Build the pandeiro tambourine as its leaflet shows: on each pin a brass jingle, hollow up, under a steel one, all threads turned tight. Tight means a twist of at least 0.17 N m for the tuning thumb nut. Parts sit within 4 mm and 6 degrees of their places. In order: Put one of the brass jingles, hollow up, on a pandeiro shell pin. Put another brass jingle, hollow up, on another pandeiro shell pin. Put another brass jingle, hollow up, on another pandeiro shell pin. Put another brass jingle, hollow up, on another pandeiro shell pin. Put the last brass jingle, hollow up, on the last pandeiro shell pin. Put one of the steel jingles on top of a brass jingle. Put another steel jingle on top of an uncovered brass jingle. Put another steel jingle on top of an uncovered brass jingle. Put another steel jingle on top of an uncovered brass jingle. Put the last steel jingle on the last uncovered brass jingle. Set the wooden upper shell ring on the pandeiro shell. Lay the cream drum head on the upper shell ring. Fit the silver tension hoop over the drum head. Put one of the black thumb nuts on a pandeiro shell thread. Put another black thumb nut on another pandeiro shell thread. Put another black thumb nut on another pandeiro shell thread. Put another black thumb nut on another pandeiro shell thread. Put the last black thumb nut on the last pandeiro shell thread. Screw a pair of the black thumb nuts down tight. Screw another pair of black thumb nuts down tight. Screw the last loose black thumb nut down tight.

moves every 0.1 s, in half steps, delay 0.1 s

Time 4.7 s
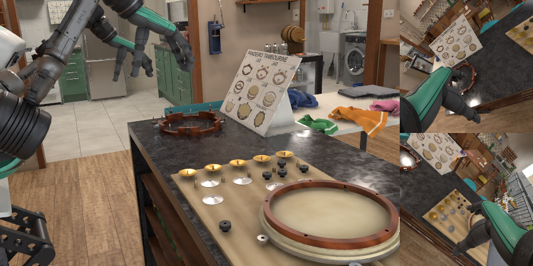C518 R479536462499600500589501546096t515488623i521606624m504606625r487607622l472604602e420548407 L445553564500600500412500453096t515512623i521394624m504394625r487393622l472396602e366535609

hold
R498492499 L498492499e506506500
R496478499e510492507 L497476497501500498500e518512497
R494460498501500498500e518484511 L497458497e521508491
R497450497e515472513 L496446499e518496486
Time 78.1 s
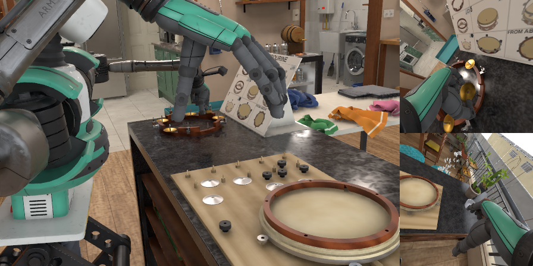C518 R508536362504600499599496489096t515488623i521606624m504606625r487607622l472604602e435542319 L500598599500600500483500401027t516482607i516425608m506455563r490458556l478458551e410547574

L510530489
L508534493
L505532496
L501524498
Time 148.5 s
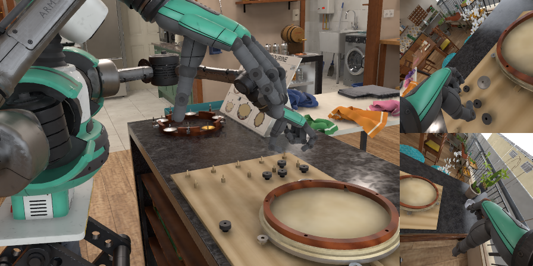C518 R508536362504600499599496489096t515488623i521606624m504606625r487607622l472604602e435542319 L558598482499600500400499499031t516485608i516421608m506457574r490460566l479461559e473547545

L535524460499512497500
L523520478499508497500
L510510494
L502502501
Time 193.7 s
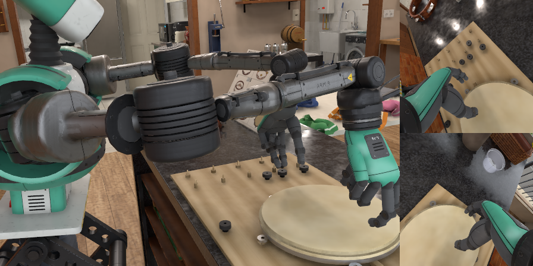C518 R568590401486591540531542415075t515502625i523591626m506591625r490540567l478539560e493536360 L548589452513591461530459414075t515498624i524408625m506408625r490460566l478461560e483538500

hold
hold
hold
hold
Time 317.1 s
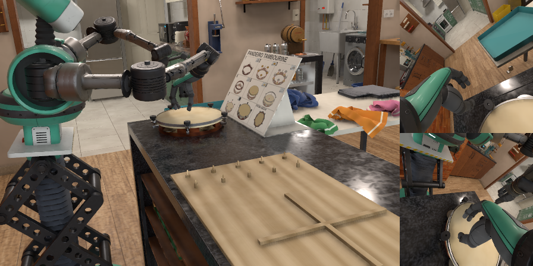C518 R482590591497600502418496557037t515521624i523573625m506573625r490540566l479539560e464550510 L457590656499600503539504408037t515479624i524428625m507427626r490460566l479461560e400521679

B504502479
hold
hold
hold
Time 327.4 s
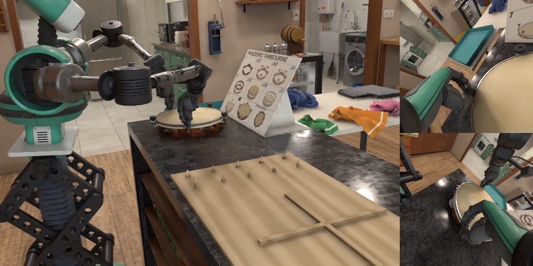C518 R484601583499600502469498595017t515532624i523563625m507565625r490540561l479540555e456547486 L464600650501600503475504403016t515468623i523435625m506439623r490460561l479460555e404525684

R500500500503584499500 L501500498498584499500r500499497l500500498e409554553
R500500500503576499500 L500498500498576499500
R498500499502574501500r499501498l500501498e494482494 L500498500500574500500t502492498i500507498m500502499r500499498l500499499
R498500499502578501500 L501498498500578500500t502494499i500506499m500501500l500499499e414542523
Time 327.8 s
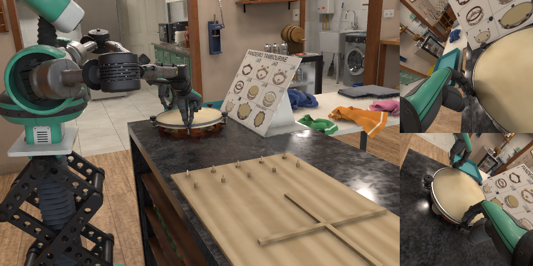C518 R484601583502600503532497595017t515531624i523562624m507564625r491540559l479540553e452538479 L464600650502600502422503437016t514468623i523435625m506439623r490459558l479460552e386534694

R500500500500582500500 L501498498498580499500t502493499r499499499
R499500502500586500500t502511497i500497499r500501499l500501499 L500500500498582499500t503492498i499506499r499499499l500499499
R499498502500588500500 L500498500498586499500t503490498i499507498m499503499
R498500504500588500500 L500500500500588500500t503489497i499508498r500499499
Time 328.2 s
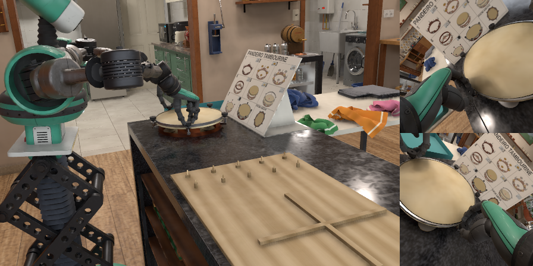C518 R484601583503600502580497560017t514531624i523562624m507564625r490541557l478541551e454537483 L464600650502600501400503491017t515468624i524435625m506438624r490458557l479459551e369542698

R498500504500586500500m499492497r500502499 L500500500500586500500
R496500503500584500500e526500585 L499500502498584499500t502488497i499510498m500504499
R496500503499586502500 L499500502498586499500i499510497
R496500503499588502500e517508589 L499500502498588499500
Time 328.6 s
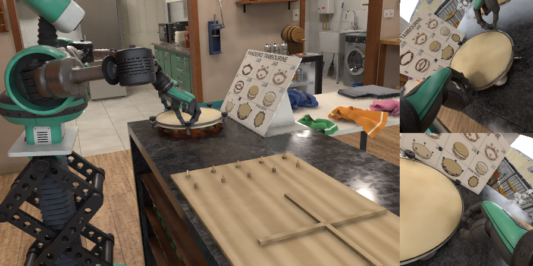C518 R484601583504600501600496501017t514531624i524562624m506564625r490543556l478542551e460538497 L464600650502600499415502552016t515468624i524435626m506439624r490457556l478458551e367544698

R495500504499594502500e509484596 L500500500500594500500
R494500503498600504500t502512497i499495499m500491497e497454605 L500500500500600500500e584488489
R494500503498604504500e491458600 L499500502500606500500
R496500503498604504500e486470588 L499500502500606500500
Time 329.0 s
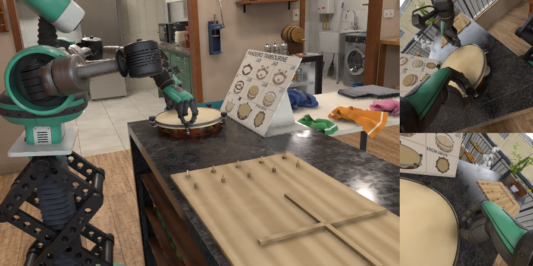C518 R484601583503600499578497437017t515532624i524563625m506564625r490543556l478542551e461534517 L464600650501600497468503595015t515468624i524435626m506440624r490457556l478458551e380541696

R496500503498576504500e487480561 L500500500499574502500
R495500502499534502500 L500500500499532502500
R495500502
hold
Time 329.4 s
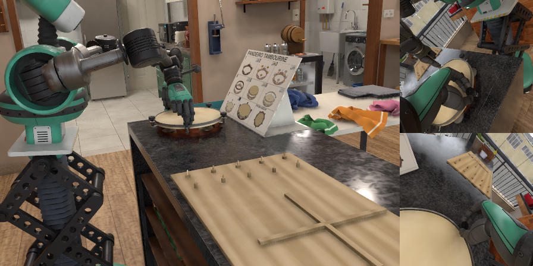C518 R484601583502600497535496406017t515531624i523562625m506564625r490543556l478542551e459529530 L464600650499600496521504598015t515468624i524435626m506440624r490457556l478458551e394539692

hold
R497498501t500509497i499497499m500494497 L497496501t502489497
R497494501499498502500t500504499i500498500m500497499 L497494501500498500500t501495499i499504499m500501499
R497494501500484500500t500499500i500501500m500501500 L498494499500484500500t500501500i500499500m500499500
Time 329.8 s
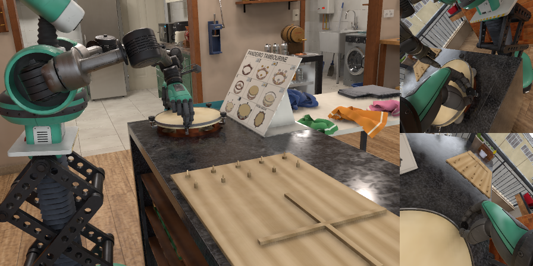C518 R484601583502600497535496406017t516531624i523563625m506564625r490543556l478542551e459529530 L464600650499600496521504598015t515468624i524435625m506440624r490457556l478458551e394539692

R498496499500464500500 L498496499501464498500
R501496498501434498500t500499500i500502500m500501500e498472462 L498496499501434498500t500501500i500498500m500498500
R501496498501410498500t500498500i500503500m500502500 L496496498500408500500t500502500i500497500m500497500
R499496497498398499500t500496500i500504500m500504500 L496498498500396500500t501504500i500496500m500496500
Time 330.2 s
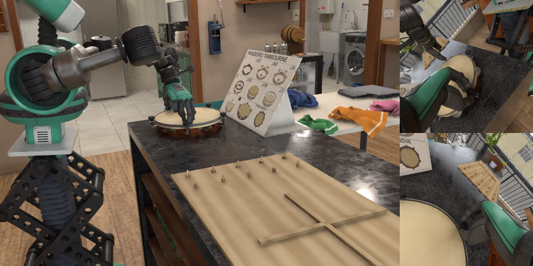C518 R484600583502600497559497419020t516529624i523564625m506565625r490543556l478542551e459526525 L464599650500600497493503600019t515470624i524434626m506439624r490457556l478458551e387540695

R497498496498396499500t499492500i500506500m500506500r500498504l500499504e492474416 L497498496500396500500t501509500i500494500m500492501r500500503l500501504
R500500496501402498500t498492500l500499503 L497498496499404497500i500497500m500493501r500501504l500501503
R502500496501410498500t499496500i500504500r500498507l501498506 L497498496499412497500t500504500m500494501r500502507l501502506
R502498496500416500500r500500504l500500503e484500418 L499498497501414498500r500501504l500501503
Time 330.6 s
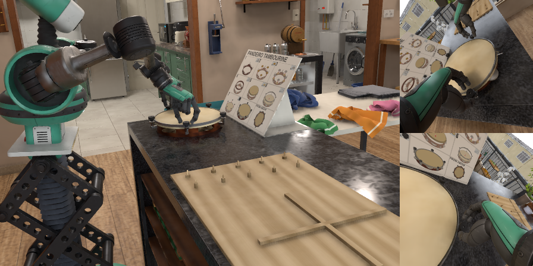C518 R484600583503600499598496481033t516522624i524570625m506571625r490542559l478541553e458521508 L464599650502600498427503569033t515478625i524428626m506431625r490458559l478459554e369544698

R502500496500416500500t500501500r500500504l500500503 L501500498500416500500r500499503l500500503
R503498499500416500500l500500502e479510422 L501500498500416500500r500500502l500500502
R502500496500414500500r500500502e477506435 L501500498501414498500r500500502
R502500496500412500500e477498451 L501500498503412499500
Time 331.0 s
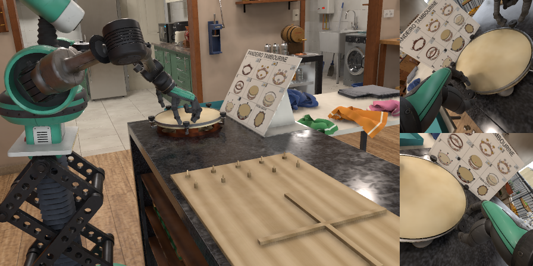C518 R484600583503600501590497543035t515522624i524572625m506572625r490541564l478540557e454522492 L464599650502600499401503512035t515478625i524428626m506428625r490458563l478460558e366545698

R504500497500418500500r500499501l500500501e482492467 L500500500502418501500r500501501l501500501e567472494
R503500499502430501500r500499501 L500500500502428501500r500501501
R504496500502438501500 L500500500502436501500
R503500499502438501500l501499501e511564481 L500500500502436501500r500500501
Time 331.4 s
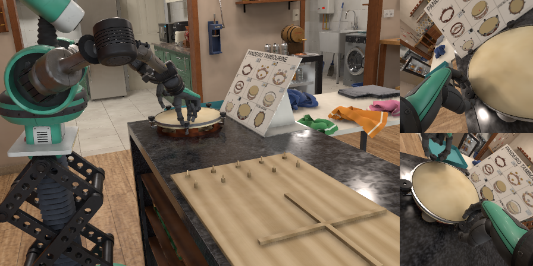C518 R484600583502600502551497586035t515522624i524572625m506572625r490540565l478540559e450522484 L464599650503600501411503454035t515478625i524428626m506428625r490459565l479461559e378540697

R503500499500432500500e516596479 L500500500504432502500e582474475
R503502495500426500500e517600494 L500500500504428502500
R503500495502418501500 L502500501501418503500
R501500498501406503500 L500500500501406503500e589488455
